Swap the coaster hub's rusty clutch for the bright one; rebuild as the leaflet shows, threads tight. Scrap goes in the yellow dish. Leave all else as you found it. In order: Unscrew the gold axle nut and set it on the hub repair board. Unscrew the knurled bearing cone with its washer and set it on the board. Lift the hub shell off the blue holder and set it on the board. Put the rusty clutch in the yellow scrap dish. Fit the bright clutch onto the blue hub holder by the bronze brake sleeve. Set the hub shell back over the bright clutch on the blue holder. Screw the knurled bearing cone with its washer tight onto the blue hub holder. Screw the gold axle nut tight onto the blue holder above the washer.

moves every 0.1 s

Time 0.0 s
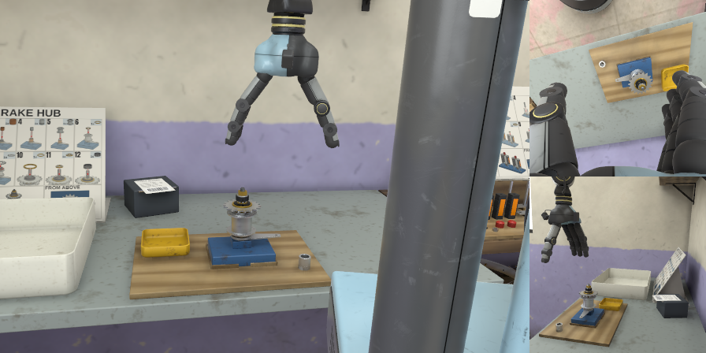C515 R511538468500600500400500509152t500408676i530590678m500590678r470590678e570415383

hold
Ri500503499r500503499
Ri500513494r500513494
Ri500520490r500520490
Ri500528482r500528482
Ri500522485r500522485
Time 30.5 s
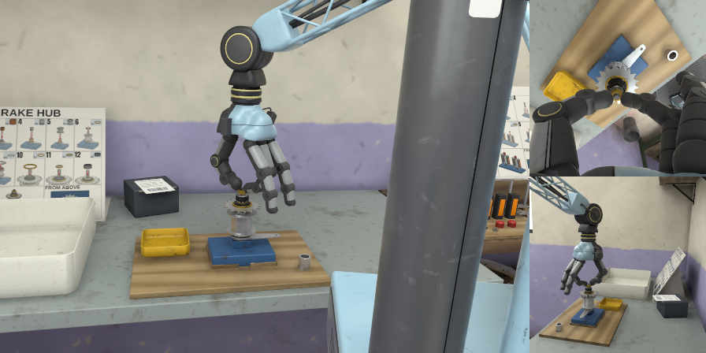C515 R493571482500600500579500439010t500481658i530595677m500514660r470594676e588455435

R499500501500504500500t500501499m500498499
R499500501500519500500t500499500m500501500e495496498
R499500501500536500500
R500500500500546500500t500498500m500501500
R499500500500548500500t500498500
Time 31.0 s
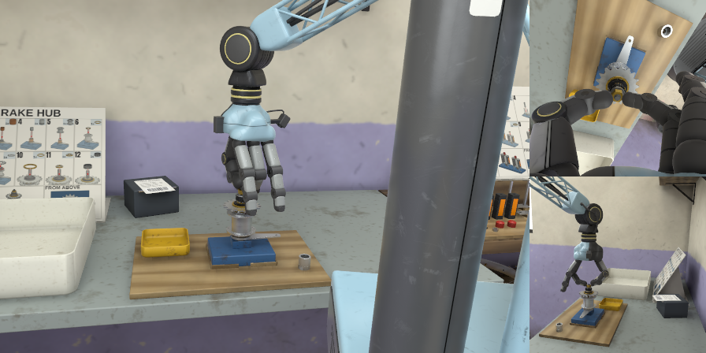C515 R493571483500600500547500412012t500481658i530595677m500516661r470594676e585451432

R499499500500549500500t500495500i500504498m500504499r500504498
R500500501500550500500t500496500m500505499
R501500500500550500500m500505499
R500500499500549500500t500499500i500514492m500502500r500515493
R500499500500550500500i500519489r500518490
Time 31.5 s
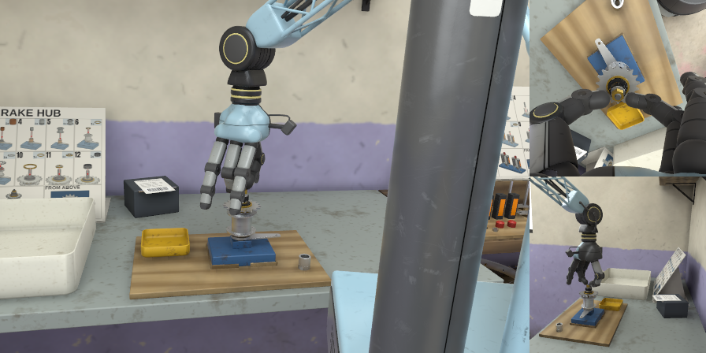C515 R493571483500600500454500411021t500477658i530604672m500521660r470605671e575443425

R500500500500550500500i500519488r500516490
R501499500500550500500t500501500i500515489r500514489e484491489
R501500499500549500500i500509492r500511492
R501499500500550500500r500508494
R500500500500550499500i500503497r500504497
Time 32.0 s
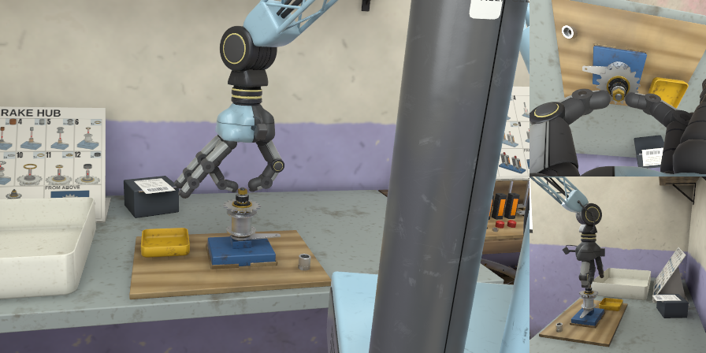C515 R493571483500600500402500481020t500477657i530623658m500521660r470624658e566438418

R500500500500550499500i500502498
R500500500500549500500r500501499
R500499500500549500500i500501499
R500499499500550500500
R500500499500550500500
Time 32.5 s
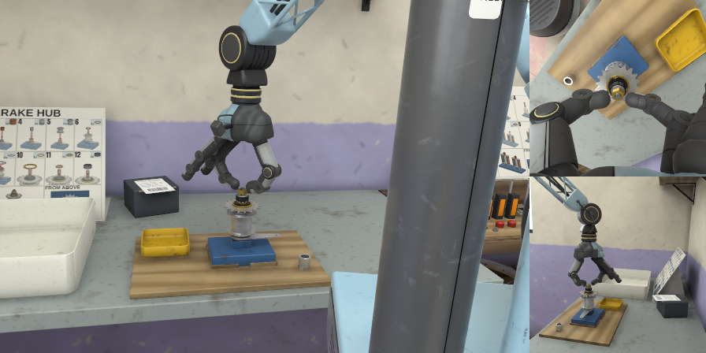C515 R493571483500600500423500564020t500477658i530624657m500521660r470625657e556434412

R501500499500550500500
R501499500500550500500
R500500500500550500500
R499500500500549500500
R500500500500549500500
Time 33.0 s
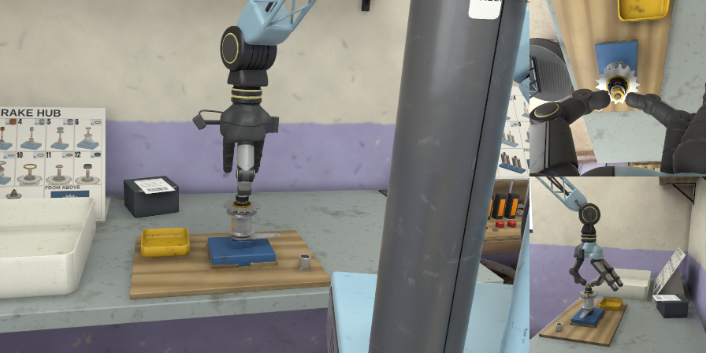C515 R493571483500600500501500600020t500477658i530624657m500521660r470625657e547432407

R500500499500550499500
R500500499500550499500
R499500500500549500500
R500500500500549500500
R501500500500550500500
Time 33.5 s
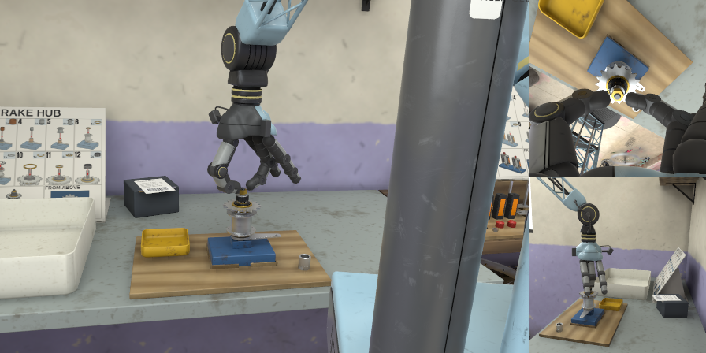C515 R493571483500600500579500562020t500477658i530624657m500521660r470625657e539432402

R500500500500550499500
R500499500500550499500e485501493
R500500500500550499500
R501500500500550500500
R500500500500549500500
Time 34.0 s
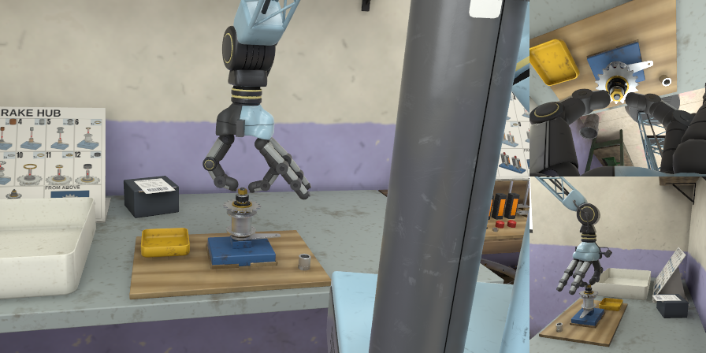C515 R493571483500600500597500477020t500477658i530624657m500521660r470625657e530432397

R500500500500549499500
R500500500500537499500
R499500500500518500500
hold
R501500500500500500500
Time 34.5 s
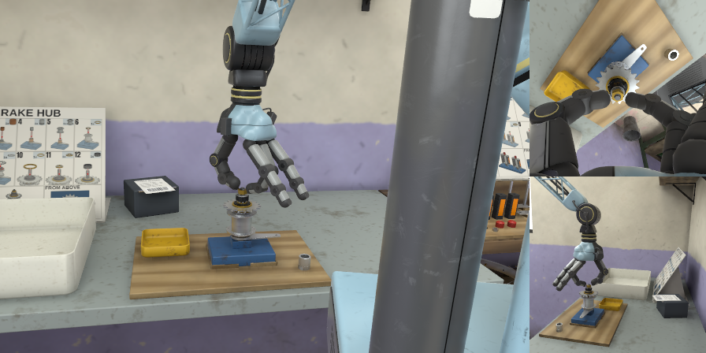C515 R493571483500600500579500439020t500477658i530624657m500521660r470625657e525433395

hold
hold
Rt500503500m500497500
Rt500505500m500495500
R500499500500499500500
Rt500504500m500495500
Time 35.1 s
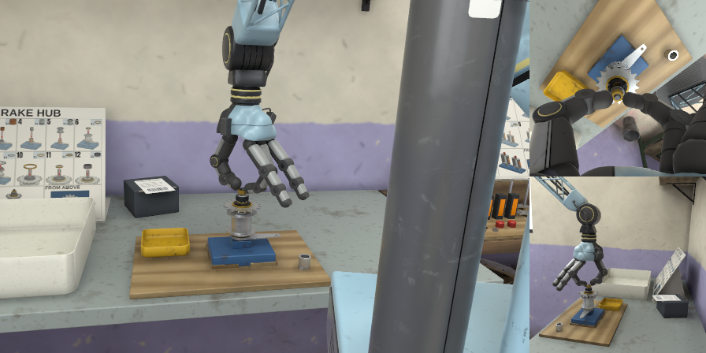C515 R493571483500600500580500440012t500481658i530624657m500517660r470625657e525433395

R501500499t500503500m500495500
R501500499500499500500t500498500
Rt500500499i500500501m500498499r500499501
R501500500500499500500t500503498i500496503m500496497r500495504
R500500500500487500500t500506497i500493506m500493496r500493506
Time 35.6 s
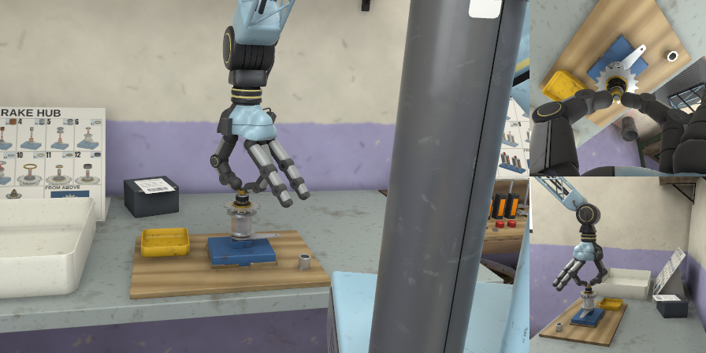C515 R493571482500600500581500442010t500481658i530623658m500514660r470622659e525433395

R501500500500468500500i500493506m500492496r500493506
R501500501500455500500t500507497i500492506m500491496r500492506
R501500501500451500500i500492506r500492506
R501500501500450501500i500492506r500492506
R501500501500450501500i500492505r500492505
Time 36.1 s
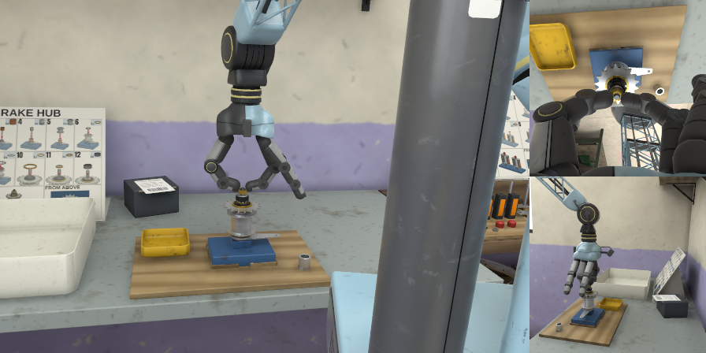C515 R493571483500600500598500518010t500482658i530611667m500514660r470611668e532432398

R501500501500450501500i500492505m500491495r500492505
R500500501500451500500i500492505r500492505
R500500501500451500500i500492505r500492505
R500500501500450500500i500492504r500493504
R500500501500450501500
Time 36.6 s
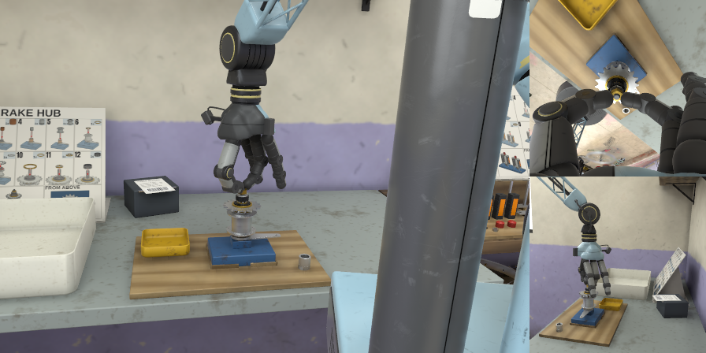C515 R493571483501600500548500588010t500482658i530599674m500514660r470600675e541432403

R500500501500450501500i500495502r500498500
R499500500500451501500i500496502r500499500
R499500500500451500500r500498501
R499500500500450500500r500496501
R499500500500450500500
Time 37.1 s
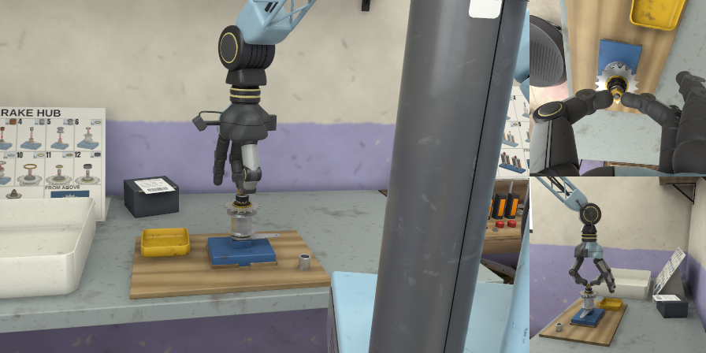C515 R493571483500600500471500596010t500481658i530595676m500514660r470597676e549433408

R499500500500450501500
R499500500500450501500e521505513
R499500500500450500500
R500500500500451500500
R500500499500451500500
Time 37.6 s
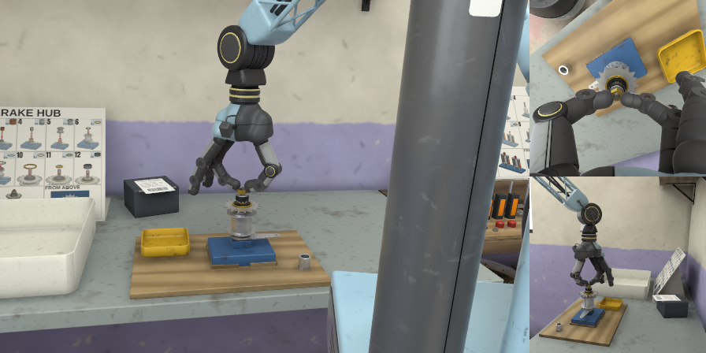C515 R493571483500600501404500529009t500482658i530594677m500514660r470594676e558435414

R500500499499451500500
R500500499499450500500
R500500499500450501500
R500500499500450501500
R500500499500450500500
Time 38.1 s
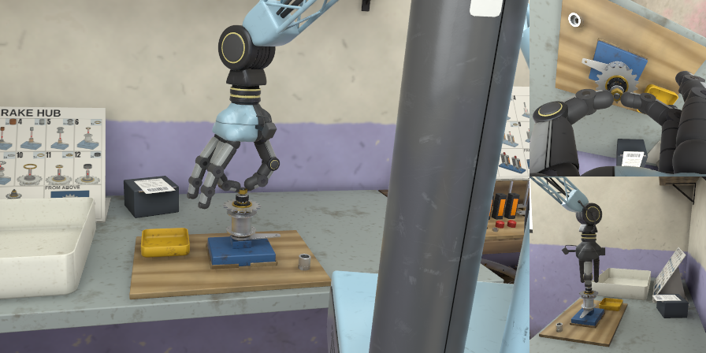C515 R493571483500600500417500444009t500482658i530594677m500514660r470594676e568439420

R501500499500450500500
R501500499500451500500
R501500499499451500500e522515514
R501500499499450500500
R501500499500450500500
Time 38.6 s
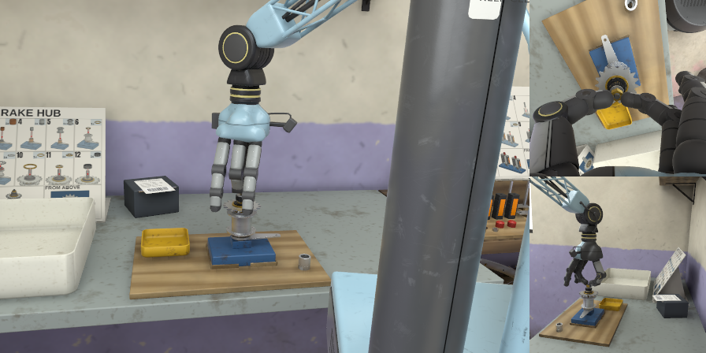C515 R493571482500600500491500400009t500482658i530594677m500514660r470594676e578445427

R501500499500450500500
R501500500500451500500
R502500500500452501500
R502500500500455501500
R501500500500468500500
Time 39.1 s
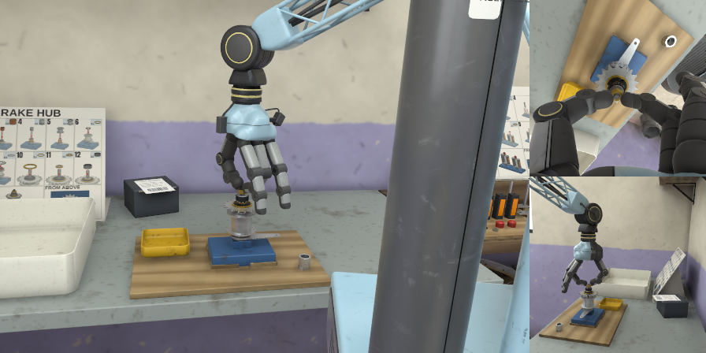C515 R493571482500600500563500422009t500482658i530594677m500514660r470594676e587453433

R501500500500481500500
R501500500500489500500
R501500500500491500500
R501500500500491500500
R501500500500491500500e505507505
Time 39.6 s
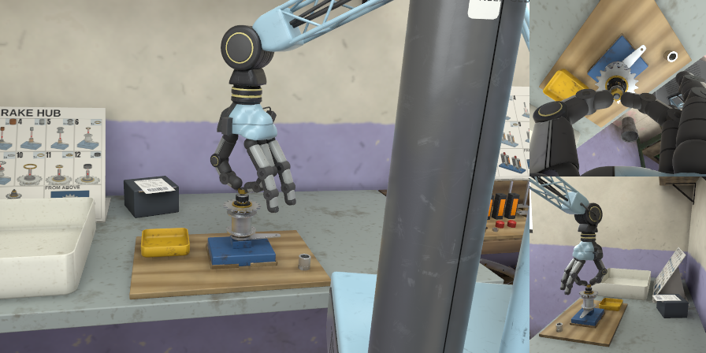C515 R494571482500600500582500442009t500482658i530594677m500514660r470594676e589455435

R501500500500491500500
R501500500500491500500
R500500500500491500500e509513508
R500500500499491500500e516525515
R501501500499490500500e523539521
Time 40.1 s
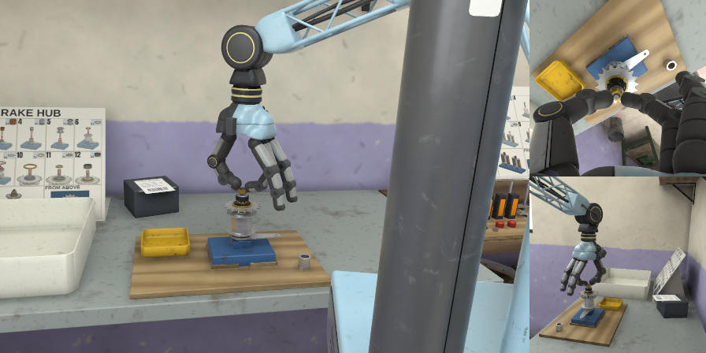C515 R494571482500600500590500456009t500482658i530594677m500514660r470594676e593462439

R501500500500491500500e525546522
R501497501e518534515
R501495501e508514506
hold
R500499499
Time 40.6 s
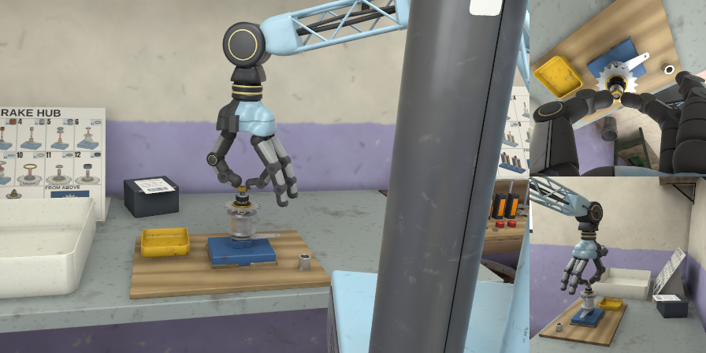C515 R494569483500600500592500462009t500482658i530594677m500514660r470594676e600474445

R500500499500499500500
hold
R500500500500500500500
R500499500
R500493500e501500499
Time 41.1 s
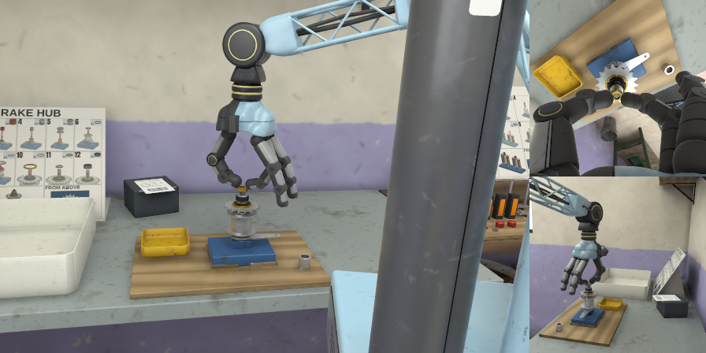C515 R494570483500600500593500462009t500482658i530594677m500514660r470594676e600474445

R500487499e503500499
R500483500e504500499
R499483498500502500500e502499499
R491490489500510500500e495494498
R483500478500521500500e487489497
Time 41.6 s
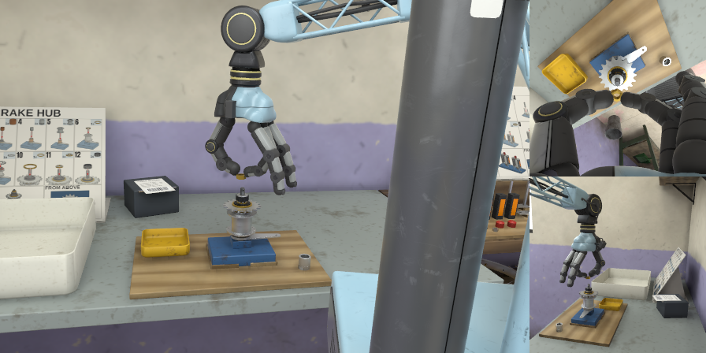C515 R492563480500600500589500454009t500482658i530594677m500514660r470594676e601473444

R475511469500529499500e479486497
R473519466500533499500e474487498
R472524464500534500500t500507495m500492496
R472524464500534500500
R473528466500533500500
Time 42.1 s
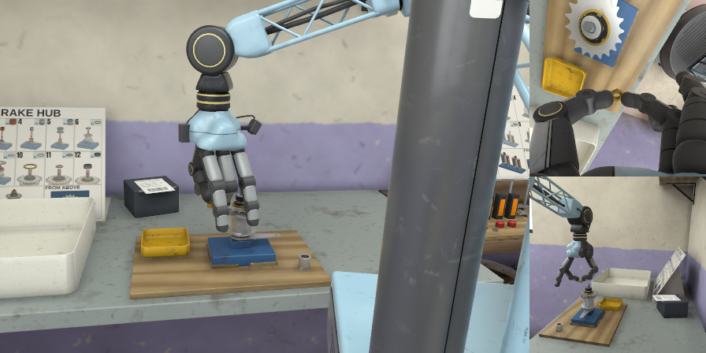C515 R478573462501600500548500413009t500482658i530594677m500515660r470594676e587466442

R474534469500531501500e468499502
R481543476500524501500e473509507
R489550485499515501500e479518512
R495551493499507500500e484523514
R499549498e488525514
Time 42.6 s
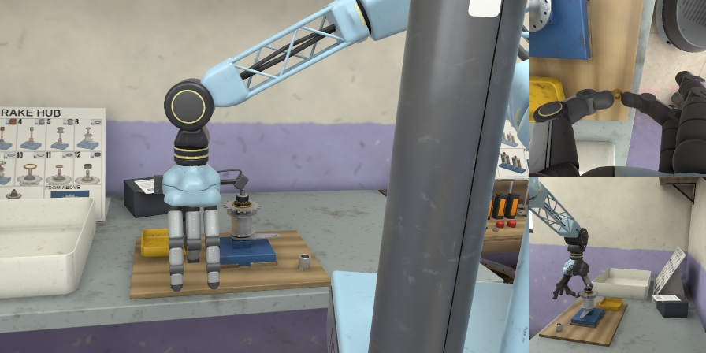C515 R471597453501600500519500402010t500482657i530594677m500515661r470594676e573471446

R500539499e492520510
R501526500e497514507
R500512500
hold
hold
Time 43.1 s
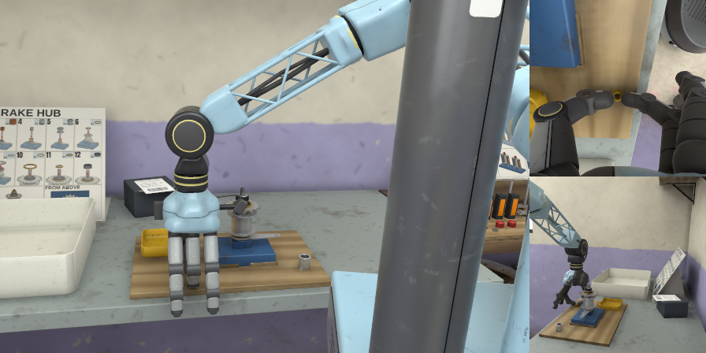C515 R471606453501600500520500402010t500482657i530594677m500515660r470594676e570478449

Rt500505497
Rt500503499m500495498
Rt500499500m500499500
R500501500500501501500m500501500
R500499500
R501489500t500499500m500502500
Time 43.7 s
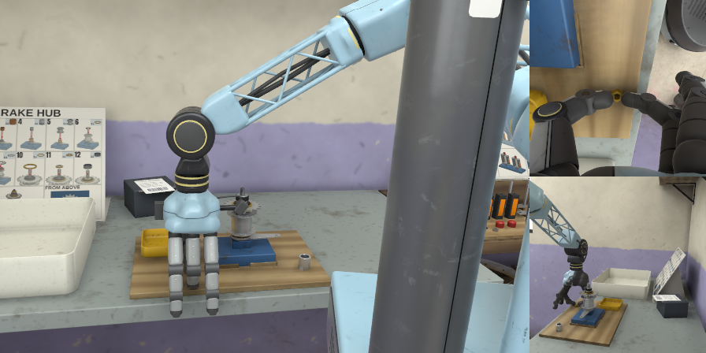C515 R471606453500600500519500402011t500481658i530594677m500515660r470594676e571478449

R500477500500501500500t500498500i500504498m500503500r500504498
R500467500500508499500t500494500i500516491m500506500r500514493
R500461500500517499500t500491500i500517491m500509500r500523488
R500454500500531500500t500489501i500516490m500511500r500521488e504466480
R501449500500543500500t500489500i500515489m500510499r500515489e503460475
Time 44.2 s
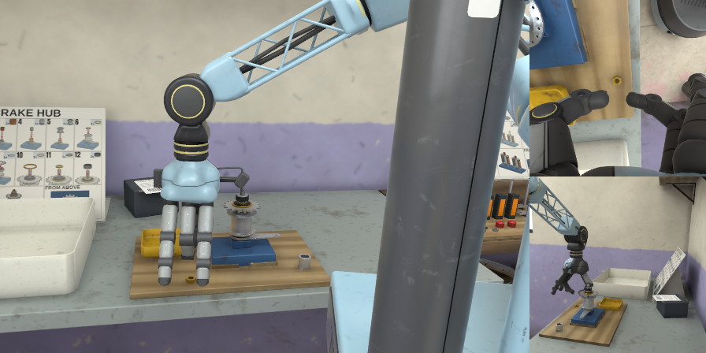C515 R471589453500600500495500400027t500474658i530610668m500524660r470615665e573466442

R502451501500550500500t500493501i500513490m500507500r500507494e499458471
R501456502500552499500t500496500i500510492m500504500r500505496e495460470
R503468504499552499500i500506495r500508493e493467473
R505479507499552500500r500505496e492472476
R507488508500552500500r500503497e491477478
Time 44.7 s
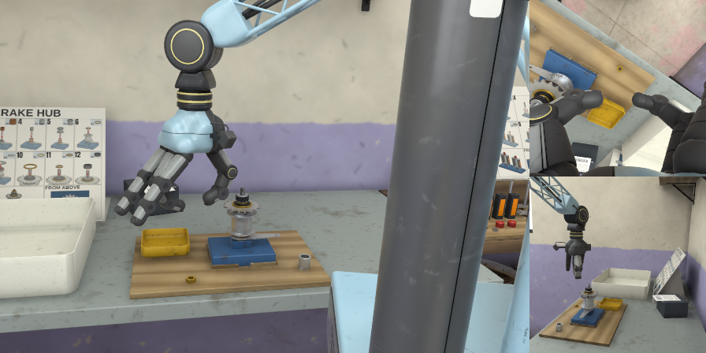C515 R472570454500600500418500443041t500467658i530624657m500531660r470624658e572447428

R508491509500552500500e490480480
R508493509500553500500r500502498e489482481
R508494510500554500500e488483481
R508496510500554499500r500504496e487485482
R509496510500554500500e486486483
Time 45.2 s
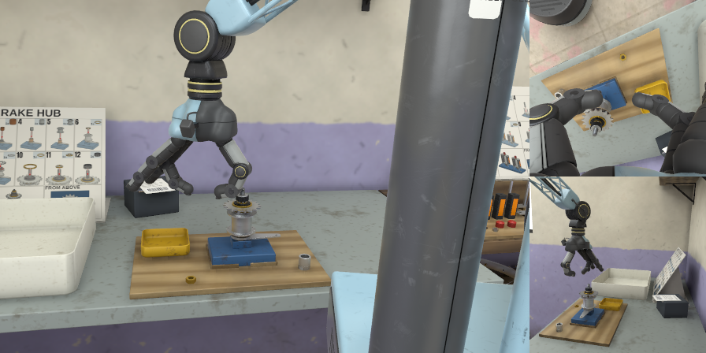C515 R476566459500600500406500534041t500467658i530624657m500531660r470622659e566437418

R509498511500554500500e487488484
R509498511500553500500r500504496e487490486
R508499510500552500500r500503497e487492487
R508499510500552500500e487492488
R509500510500552499500e486493489
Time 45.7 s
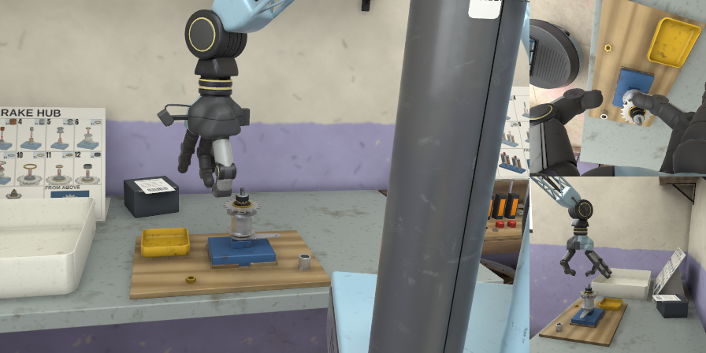C515 R480566464500600500464500593041t500467658i530624657m500531660r470622660e560432410

R509500511500552499500e486494490
R509501511500552500500e487496490
R509500511501552500500r500503497e488496491
R509500510501552499500
R508501510500551499500
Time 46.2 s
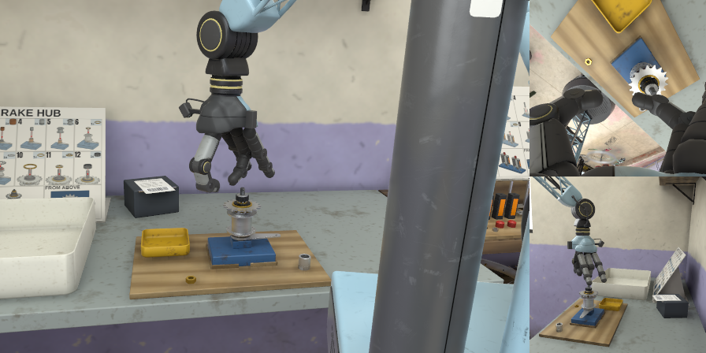C515 R485566471500600500561500579041t500467658i530624657m500531660r470620661e553430405

R508502511500551500500r500503497
R509501511500552500500
R509500511501552499500
R509500511500552499500r500503497e488500495
R508500511500552499500e489501496
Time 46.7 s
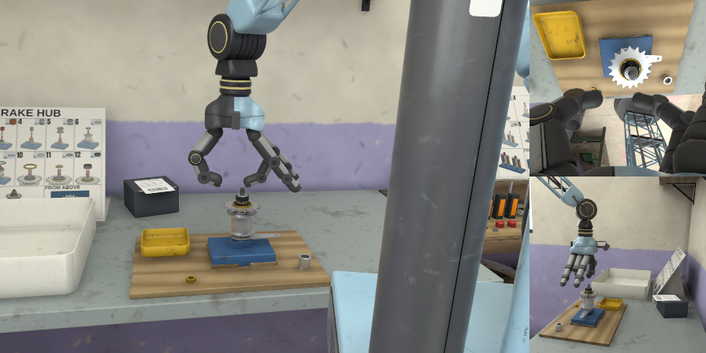C515 R489566476500600500600500499041t500467658i530624657m500531660r470619662e546429402

R510501511500552500500r500503497
R508501510501550500500r500507494
R506500507500538499500r500507494
R504500505500524499500
R503500504500516500500
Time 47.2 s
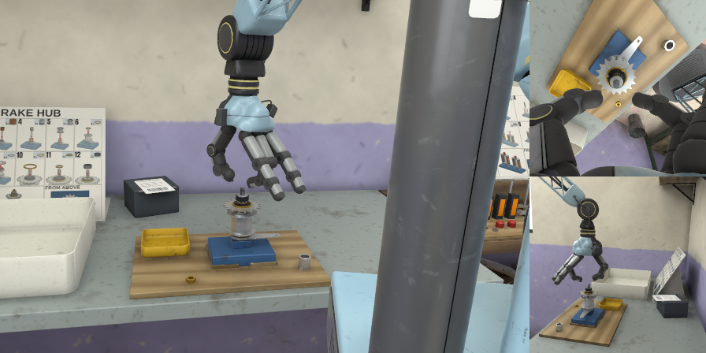C515 R492566481500600500573500431041t500467658i530624657m500531660r470624658e541430400

R503500503500514500500
R503500502500514500500
R503501502500514500500e482501492
R502501502500510499500
Re486501494
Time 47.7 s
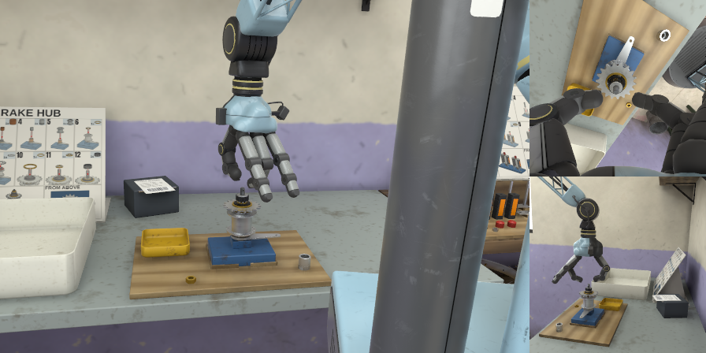C515 R493567482500600500554500416041t500467658i530624657m500531660r470625657e535430398

hold
hold
R500501499t500501500
R500507500t500505500m500496500e493503499
R500514500t500506500m500495500e487506500
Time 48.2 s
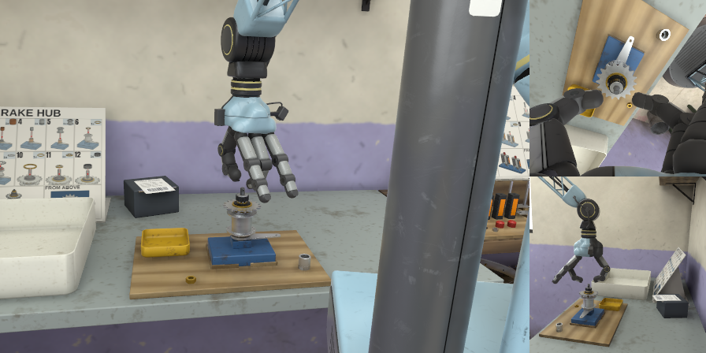C515 R493567482500600500554499416040t500467658i530624657m500531660r470625657e533431397

R500517500m500495500e483508500
R500515500m500495500e484507499
R501509500t500502500m500495500e487505498
Rt500502500m500495500e491502497
Rt500503500m500495500e493501496
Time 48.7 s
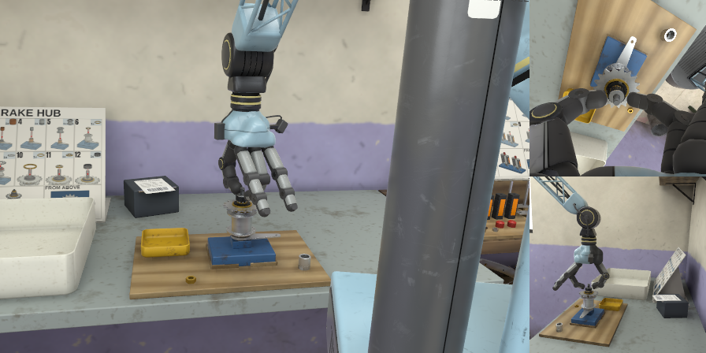C515 R493574482500600500554499416026t500473658i530624657m500523660r470625657e526434397

Rt500504500m500495500
R500500500500499500500t500504500m500495500e493501496
Rt500504500m500495500e492501496
R500500500500499500500t500504500m500495500
Rt500504500m500500499e494501497
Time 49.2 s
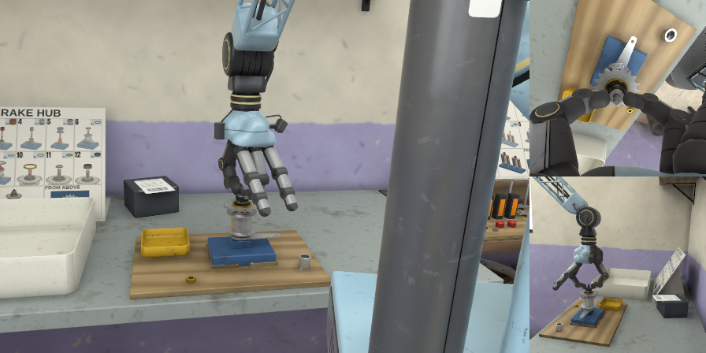C515 R493574482500600500555499416017t500477659i530624657m500518661r470625657e523435395

R500501500500499500500t500504497i500499501m500491495r500499500
R500501500500496500500t500514491i500495505m500476485r500496503
R501500500500480500500t500522485i500493506m500464473r500493506
R501500500500462501500t500525482i500493506m500461469r500492506
R500500500500451501500t500526482i500492506m500460469r500492506
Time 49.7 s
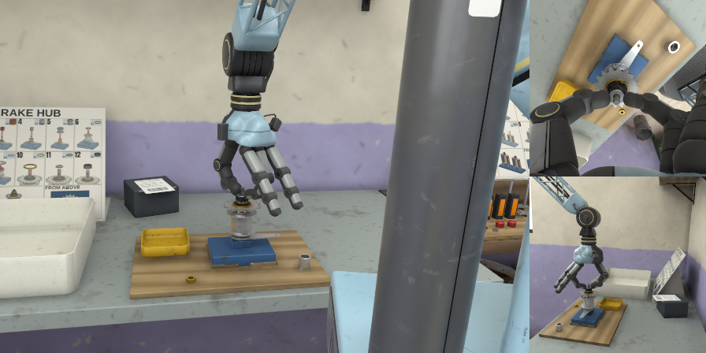C515 R493574482500600500575500434017t500478659i530618662m500518661r470619662e525434396

R500500500500449500500i500492506r500492506
R500500500500449500500i500492506m500460468r500492505
R500501500500449500500i500492505r500492505
R500501500500449501500i500492505r500492505
R500501500500450501500i500493504r500492505
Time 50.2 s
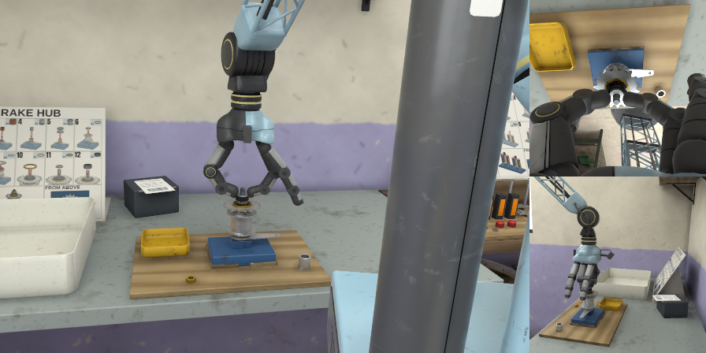C515 R494574483500600500598500519016t500478659i530607670m500517661r470607670e534433401

R500501500500450500500i500492504r500492505
R500501500500450500500r500492504
R499501500500449500500i500494503
R500501500500449500500i500494503
R500501500500450500500t500526481r500497501
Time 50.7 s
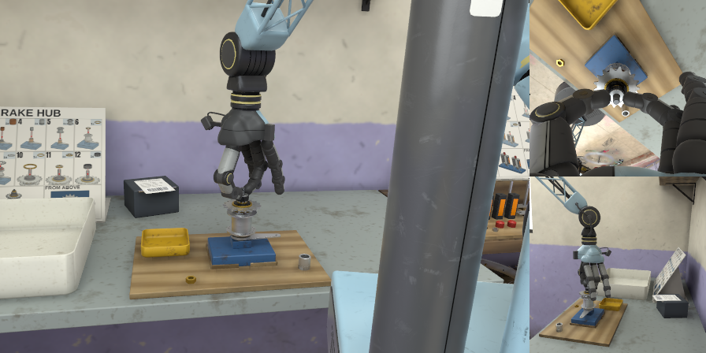C515 R493573483500600500547500588016t500478659i530598675m500517661r470597675e543433406

R500501499500450500500
R500501499500450501500
R500501499500449501500
R500501499500449500500
R500501499500450500500
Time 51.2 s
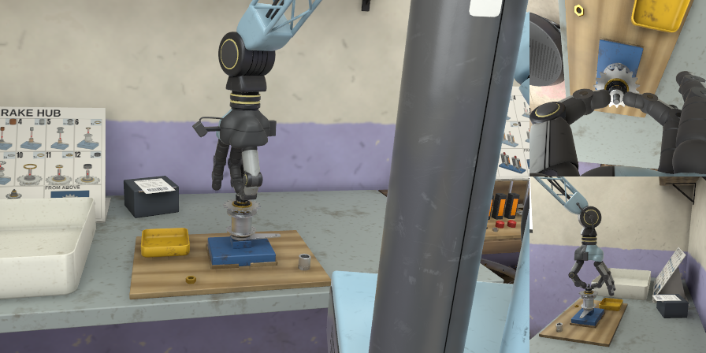C515 R493574483500600500460500592016t500478659i530595676m500517661r470594676e551434411

R500501499500450500500e522506513
R500501499500450501500
R500501499499450501500
R500501499499449500500
R501501499500449500500
